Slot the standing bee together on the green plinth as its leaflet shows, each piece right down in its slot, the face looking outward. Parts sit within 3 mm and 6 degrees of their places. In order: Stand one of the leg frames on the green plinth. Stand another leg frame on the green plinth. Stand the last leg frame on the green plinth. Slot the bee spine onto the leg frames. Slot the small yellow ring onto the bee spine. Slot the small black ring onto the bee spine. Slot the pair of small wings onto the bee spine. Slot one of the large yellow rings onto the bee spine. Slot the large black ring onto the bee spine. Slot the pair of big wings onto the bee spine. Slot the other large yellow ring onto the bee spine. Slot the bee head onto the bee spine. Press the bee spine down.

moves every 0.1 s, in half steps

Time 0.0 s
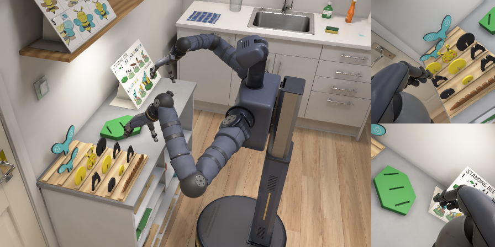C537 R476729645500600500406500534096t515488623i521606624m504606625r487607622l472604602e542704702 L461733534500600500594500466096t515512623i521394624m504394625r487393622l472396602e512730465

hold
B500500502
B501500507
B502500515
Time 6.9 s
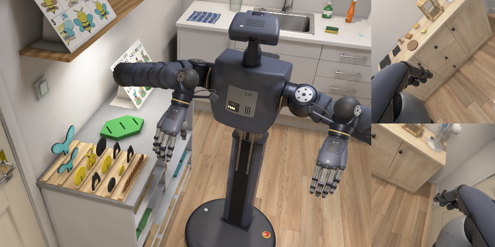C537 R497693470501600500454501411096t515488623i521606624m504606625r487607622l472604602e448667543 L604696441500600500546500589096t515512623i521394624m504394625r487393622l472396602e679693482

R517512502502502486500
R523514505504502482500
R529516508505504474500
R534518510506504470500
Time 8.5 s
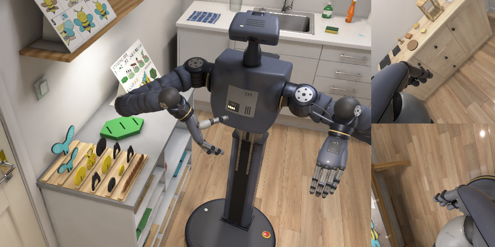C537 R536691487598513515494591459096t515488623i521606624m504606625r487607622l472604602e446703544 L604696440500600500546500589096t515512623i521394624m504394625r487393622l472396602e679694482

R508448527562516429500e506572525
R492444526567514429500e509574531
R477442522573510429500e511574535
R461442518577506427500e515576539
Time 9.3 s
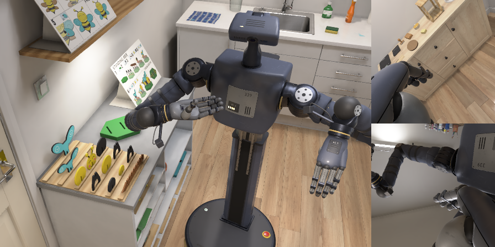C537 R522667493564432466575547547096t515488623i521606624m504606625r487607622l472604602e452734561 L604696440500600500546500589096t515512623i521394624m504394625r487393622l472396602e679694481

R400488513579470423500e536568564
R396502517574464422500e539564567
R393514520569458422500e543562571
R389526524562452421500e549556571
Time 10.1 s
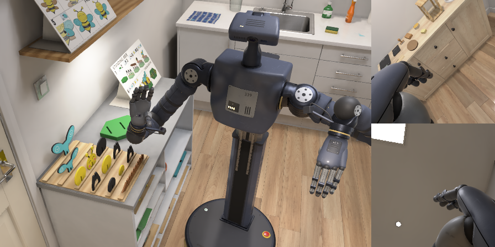C537 R470676502528444422492418557096t515488623i521606624m504606625r487607622l472604602e470756594 L604696440500600500546500589096t515512623i521394624m504394625r487393622l472396602e679694482

R383576557523450412500e562522589
R384584561519454410500e563512587
R387594555523462412500e565502589
R402594539533474424500e559496578
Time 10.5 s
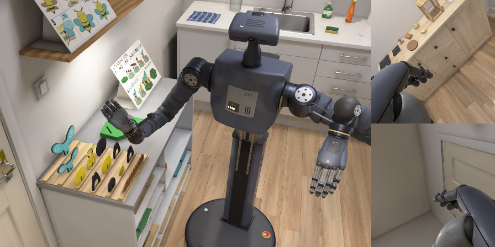C537 R445694514518443420426438528096t515488623i521606624m504606625r487607622l472604602e482758614 L604696440500600500546500589096t515512623i521394624m504394625r487393622l472396602e679694481

R428582515544488448500e545496557
R453568491552500472500e531498532
R466560481556506487500e522500515
R470560482559510496500e517502508
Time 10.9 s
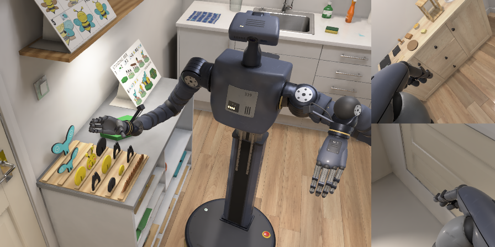C537 R432711514509472404411454505096t515488623i521606624m504606625r487607622l472604602e489757622 L604696441500600500546500589096t515512623i521394624m504394625r487393622l472396602e679694481

R470562491561512500500
R469562501559514501500
R465562511558516500500e508504500
R462564522557518498500e504502501
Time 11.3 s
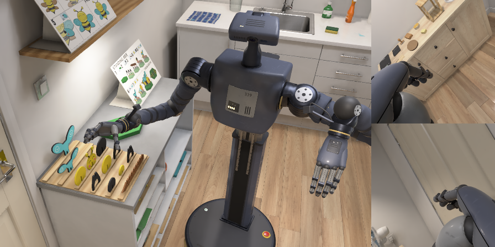C537 R425726513499516401411455494096t515488623i521606624m504606625r487607622l472604602e491757623 L604696441500600500546500589096t515512623i521394624m504394625r487393622l472396602e679694481

R461562535555518497500e504502501 L500500500
R464560546554518496500e506502500
R466558556552520494500e506502500
R468554563549522492500e504502498
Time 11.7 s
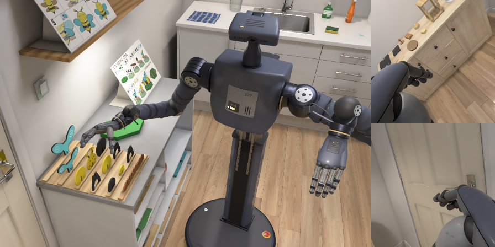C537 R416741524487553416409461489096t515488623i521606624m504606625r487607622l472604602e492758624 L604696441500600500546500589096t515512623i521394624m504394625r487393622l472396602e679694481

R474550569548522490500e504500498
R478546573544522489500e503500500
R482540577542522488500e503502500
R487534581539522488500e503502500
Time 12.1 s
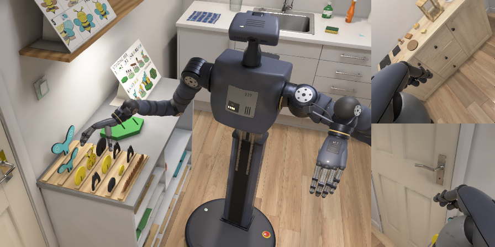C537 R411752540480579441404471494096t515488623i521606624m504606625r487607622l472604602e493758624 L604696441500600500546500589096t515512623i521394624m504394625r487393622l472396602e679694481

R491530579535522486500e501500501
R498526578534520485500e501500501
R502520576531520485500e500500500
R506518572528520485500e500500500
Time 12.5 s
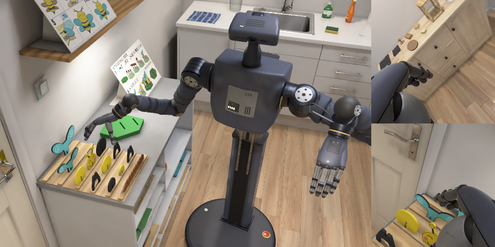C537 R410758557482591463402481502096t515488623i521606624m504606625r487607622l472604602e494758624 L604696441500600500546500589096t515512623i521394624m504394625r487393622l472396602e679694481

R510516568525520485500e500500500
R512512563524518487500e500500500
R513508559521516487500
R516506553518516487500e500500500
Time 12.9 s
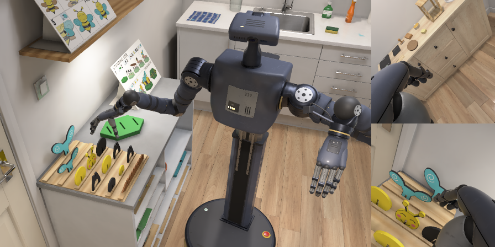C537 R413762574488598484402491515096t515488623i521606624m504606625r487607622l472604602e494758624 L604696441500600500546500589096t515512623i521394624m504394625r487393622l472396602e679694481

R515504548515514487500e501502499
R517504541512512490500e501500499
R515502536511512491500e501500501
R514502529511510491500
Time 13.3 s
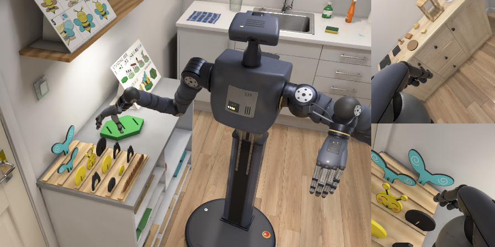C537 R417762584495600495403497524096t515488623i521606624m504606625r487607622l472604602e495758624 L604696441500600500546500589096t515512623i521394624m504394625r487393622l472396602e679694481

R511502524508508491500
R509502520506506494500e500502497
R506500514504504496500
R504500507
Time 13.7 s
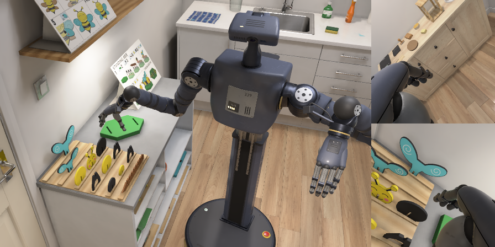C537 R419763588500600499404500529096t515488623i521606624m504606625r487607622l472604602e495758624 L604696441500600500546500589096t515512623i521394624m504394625r487393622l472396602e679694481

R503500503501502499500
R501500501
hold
hold
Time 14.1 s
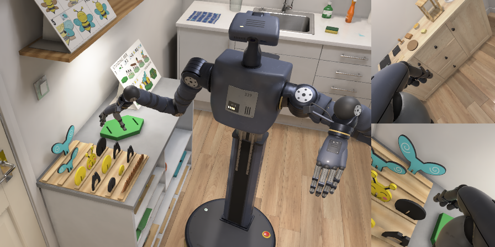C537 R419763589500600500405500530096t515488623i521606624m504606625r487607622l472604602e495758624 L604696441500600500546500589096t515512623i521394624m504394625r487393622l472396602e679694481

R498522490499498501500t500501501i500499501m500498500r500498500l500499501
R500546483499496501500t500510501i500490501m500490500r500490500l500493504
R501562487501496501500t500512501i500487501m500488500r500488500l500492504
R501568493t500515501i500487500m500488500r500488500l501492504
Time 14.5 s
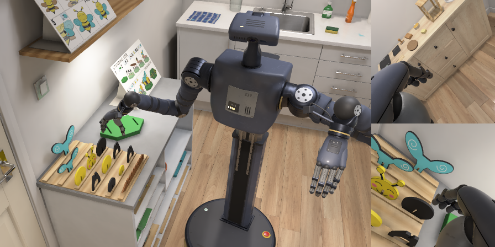C537 R419771586500600500404500528085t515497624i521596625m504597625r488598622l472598605e499760624 L604696441500600500546500589096t515512623i521394624m504394625r487393622l472396602e679694481

R500564497t500513500i500488500m500488500r500488500l501492503
R500550500t500512500i500488500m500488500r500488500l500492503
R500528500t500512500i500488500m500488500r500488500l500491502
Rt500512500i500488500m500488500r500488500l500486501
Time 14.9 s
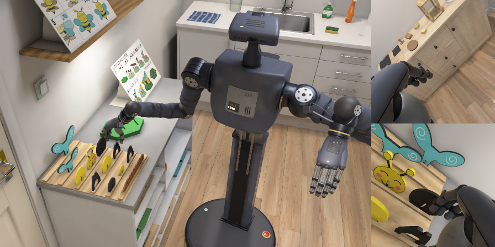C537 R419781586500600500404500527058t515511624i521582625m504584625r488584622l472589609e505761623 L604696441500600500546500589096t515512623i521394624m504394625r487393622l472396602e679694481

Rt500510500i500488500m500488500r500488500
Rt500509500i500489500m500488500r500488500l500491499
Rt500509500i500495500m500495500r500495500l500490500
Rt500503500i500497500m500495500r500495500l500496500
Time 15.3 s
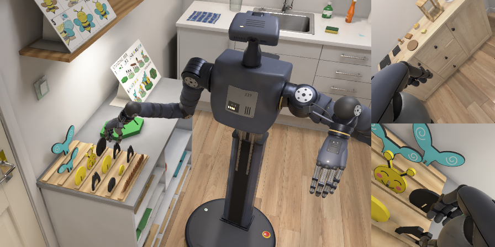C537 R419782586499600500404499527030t515523625i521567625m504569625r488569622l473575609e505761623 L604696441500600500546500589096t515512623i521394624m504394625r487393622l472396602e679694481

Rt500504500l500495500
Rt500503499i500497499r500497500l500496500
Rt500503500i500498500m500498500l500497500
R500504500t500503499i500498499r500498500l500497500
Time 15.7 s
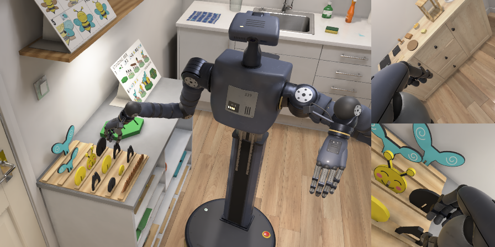C537 R419782586499600500404499527021t515529624i521564625m504566625r488565622l472567609e505761623 L604696441500600500546500589096t515512623i521394624m504394625r487393622l472396602e679694481

R499522501499500499500t500502500i500498500m500497500r500498500
R500542503i500499500m500499500e514498502
R500546503t500505499i500498500m500498499
R499540501t500503501i500497501m500495500r500496500l500495500
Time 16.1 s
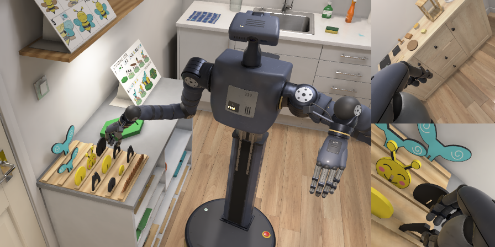C537 R419789586500600500404500527016t515532624i521563625m504563625r488563622l472566609e508761623 L604696441500600500546500589096t515512623i521394624m504394625r487393622l472396602e679694482

R500526500i500497500r500495500
Rt500502500i500496500m500495500r500495500l500494500
R500502500t500505500i500494500m500495500r500495500l500494500
Rt500505500m500495500r500495500l500494500
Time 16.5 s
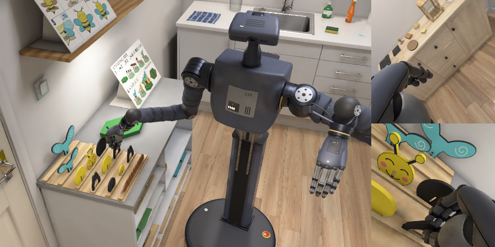C537 R419792586500600500404500527007t515535624i521558625m504557625r488557622l472558609e509762623 L604696440500600500546500589096t515512623i521394624m504394625r487393622l472396602e679694482

Rt500504500i500495500m500495500r500494500l500494500
Rt500502499m500499499r500494500l501495500
Rt500507498i500497499m500499499r500499499
Rt501512496i500496498m500499499r500498499
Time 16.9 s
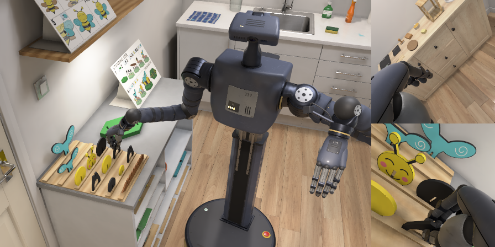C537 R419792586500600500404500527004t515535625i521554626m504554625r487553623l472552610e509762623 L604696441500600500546500589096t515512623i521394624m504394625r487393622l472396602e679694482

Rt501514495i500496498m500498499
Ri499495498
Ri499494498m500496499l500499500
Rt501512496r501496498
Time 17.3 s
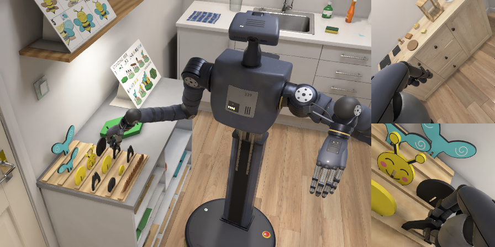C537 R419792586500600500404500527002t515538624i521555625m504555625r487554622l473551610e509761623 L604696441500600500546500589096t515512623i521394624m504394625r487393622l472396602e679694482

R500496500
R499474501
R497452509499496501500
R492454529499484507500
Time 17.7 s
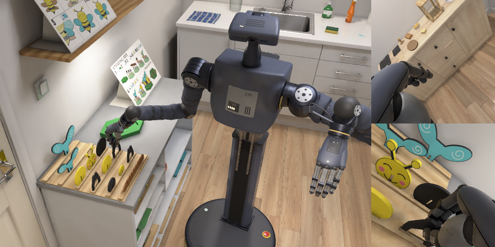C537 R418787587499600499403500526002t516537624i521555626m504554625r488552621l473550610e508761624 L604696440500600500546500589096t515512623i521394624m504394625r487393622l472396602e679694482

R486470550500472511500m500498499r500499500
R482484563499466513500
R482492566498464514500
R481496564498464514500
